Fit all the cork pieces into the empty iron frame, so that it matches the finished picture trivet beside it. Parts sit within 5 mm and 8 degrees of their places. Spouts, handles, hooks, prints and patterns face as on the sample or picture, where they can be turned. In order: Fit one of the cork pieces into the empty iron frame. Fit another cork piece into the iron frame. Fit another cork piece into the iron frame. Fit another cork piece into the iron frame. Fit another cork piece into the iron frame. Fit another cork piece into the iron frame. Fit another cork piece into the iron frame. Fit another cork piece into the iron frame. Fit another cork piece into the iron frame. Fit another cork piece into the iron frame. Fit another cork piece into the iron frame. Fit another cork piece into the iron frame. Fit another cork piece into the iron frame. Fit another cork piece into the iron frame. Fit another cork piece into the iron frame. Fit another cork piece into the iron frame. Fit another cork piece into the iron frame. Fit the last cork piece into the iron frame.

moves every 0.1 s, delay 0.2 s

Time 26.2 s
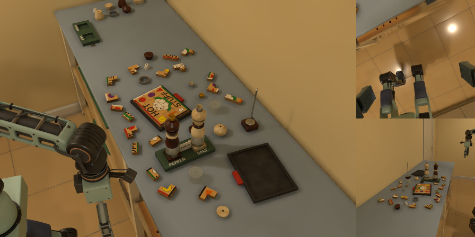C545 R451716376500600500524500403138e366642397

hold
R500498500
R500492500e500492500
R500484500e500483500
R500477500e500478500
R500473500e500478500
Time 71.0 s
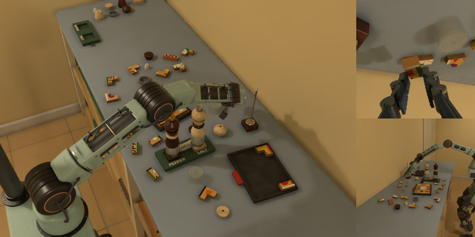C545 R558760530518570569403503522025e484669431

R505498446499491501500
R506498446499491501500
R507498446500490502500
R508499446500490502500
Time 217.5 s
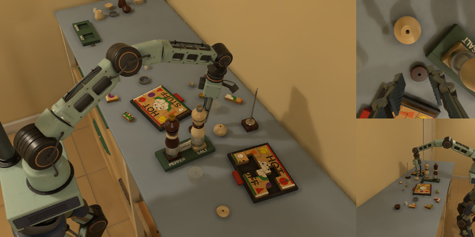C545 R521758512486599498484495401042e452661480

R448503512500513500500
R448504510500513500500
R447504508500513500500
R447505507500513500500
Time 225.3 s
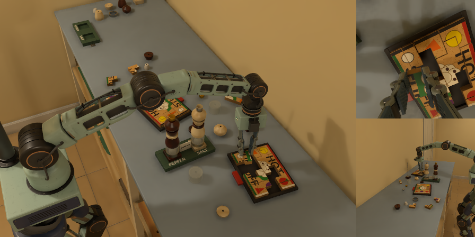C545 R563762463503599488598500520025e477677451

R504507490499493500500
R503504495
hold
R500499500
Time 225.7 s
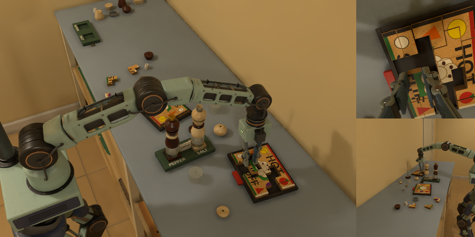C545 R566766457504599488595500533025e479679449

hold
R500500500
R500502500
R500505501
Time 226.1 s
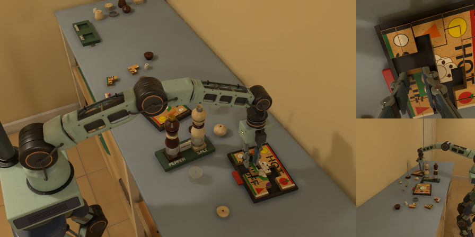C545 R566766457504599488595500532025e479679449

R500506501
R500506500
R500505500
R500506499
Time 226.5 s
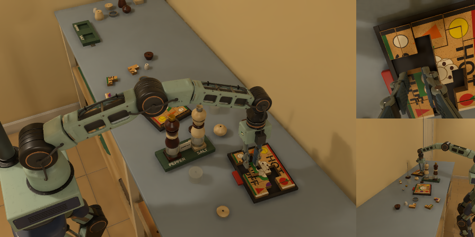C545 R566768457504599488595500532025e479680449

R501506499
R500505499
R500505500
R500505500
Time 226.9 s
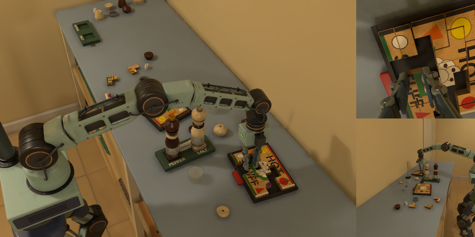C545 R566770457504599488595500532025e479681449

R500505500
hold
hold
hold
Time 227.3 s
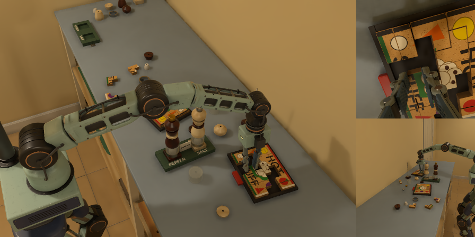C545 R566772457504599488595500532025e479682449

R500500500500500500510
R500500500500500500505
hold
hold
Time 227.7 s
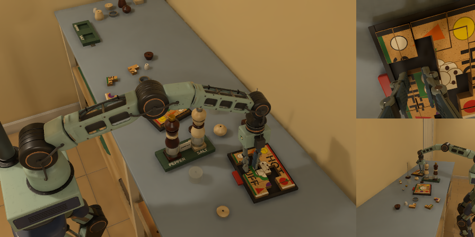C545 R566772457504599488595500532031e479682449

R500496500
R500489500
R496483509
R490481525
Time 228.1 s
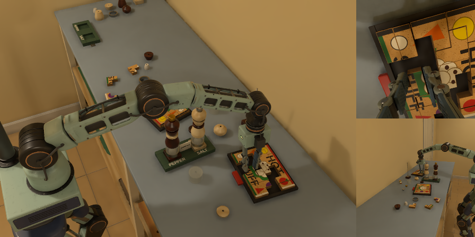C545 R566770457504599488595500532030e479681449

R483483539501501500537
R479485546501502500500
R475487548501502501500
R473490549501501501500
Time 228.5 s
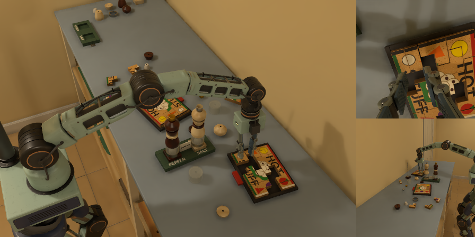C545 R560763471504599489595499531036e474674456

R472493548502501501500
R470494547
R468495545501501501500
R465496545501501501500
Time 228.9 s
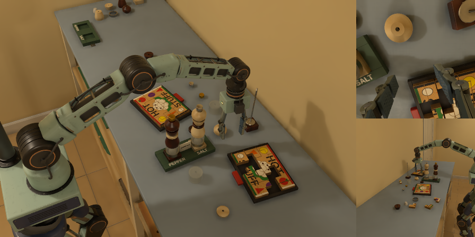C545 R548759492503600491596500529067e467668465

R463498542501501501500
R461498540501501501500
R460499538501501501500
R458499537501501501500e476488518
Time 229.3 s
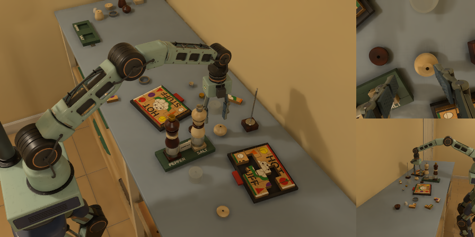C545 R532758511502600492596500528067e459662473

R457499535
R456499534501501500500
R455500532
R454501531501501501500
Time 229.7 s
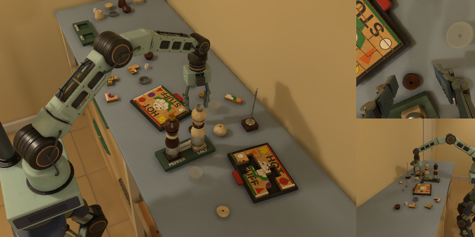C545 R514758527502600493596500526067e448657480

R453501531
R452502530
R452502529501501501500
R453502529
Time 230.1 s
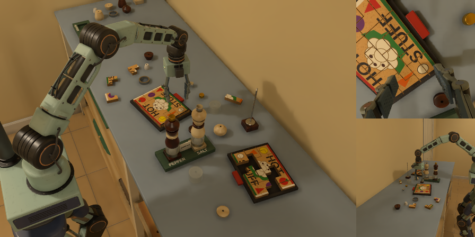C545 R493758540501600494597500525067e438653485

R453502529501501500500
R452503530501501500500
R453503530
R454504531501501501500e477506515
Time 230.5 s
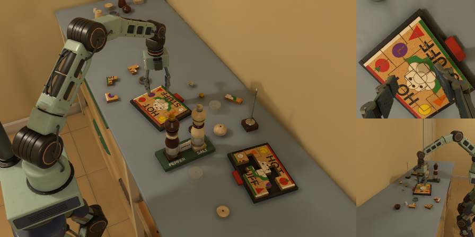C545 R473759553501600496597500524067e428652489

R454505532
R455504532502501500500
R456504533502501500500
R455504533502501500500
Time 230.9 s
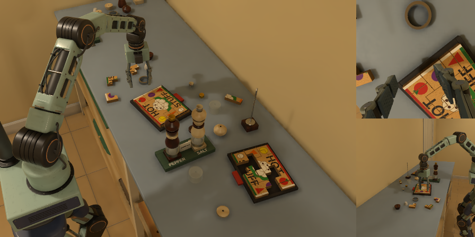C545 R453761567501600497598500522067e419655496

R455504533
R456504533501501500500
R460504530501501501500
R467503524
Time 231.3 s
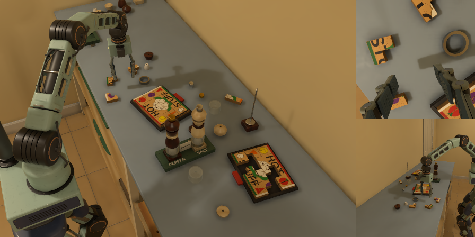C545 R434762582501600499598499521067e410663503

R476501517
R484500512501500500500
R490500507
hold
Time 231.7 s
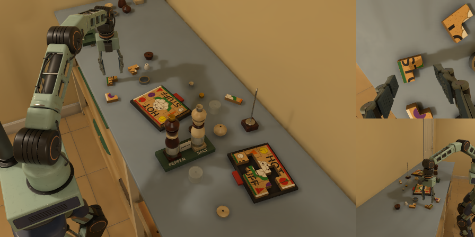C545 R422763590501600499598499520067e406670507

hold
hold
hold
R501507501501501500500
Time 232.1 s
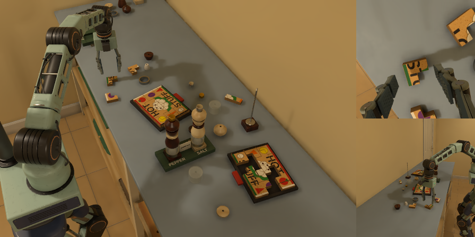C545 R421763591501600500598499520067e405670507

R501514501
R501521501
R500522501
R500519501
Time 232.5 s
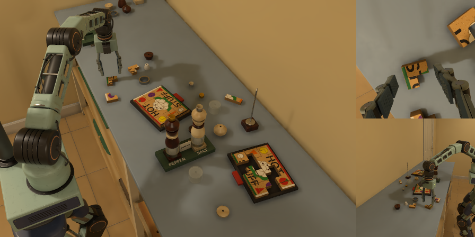C545 R421769591501600500598499519067e405672508

R500513500
R500506500
hold
hold
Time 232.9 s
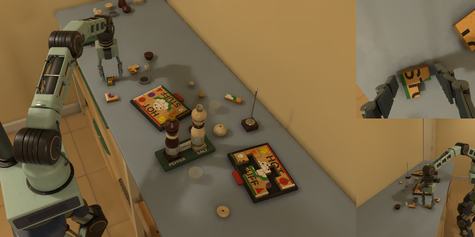C545 R421775591501600500598499519067e406675509

R500500500500500500479
hold
hold
hold
hold
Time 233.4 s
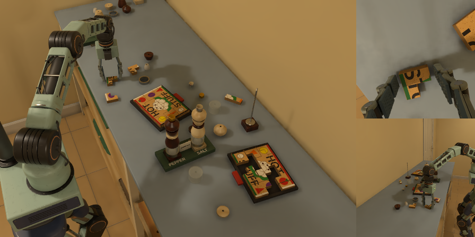C545 R421775591501600500598499519055e406675509

hold
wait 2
R501492499
R503483498
R511474491500500501500
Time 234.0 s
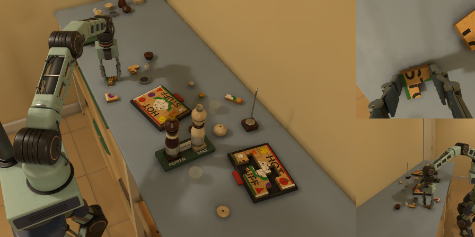C545 R421774591501600500598499519051e406674509

R520469484500499502500
R530470475
R536476470500499501500e514468479
R540483467e514472479
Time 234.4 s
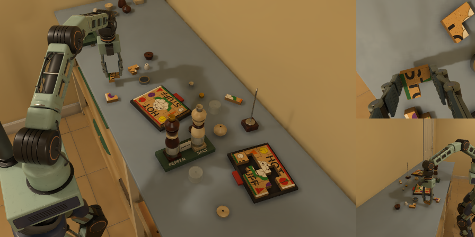C545 R428763586499600501598501520051e410663503

R543487466499499500500
R545491466
R544494467499499500500
R545495468499498499500
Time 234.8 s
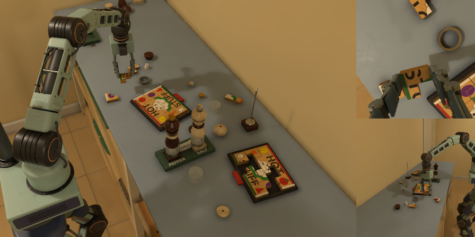C545 R445756572499600501598501521051e417652494

R546496469
R547498470
R548498471499499499500
R549499471
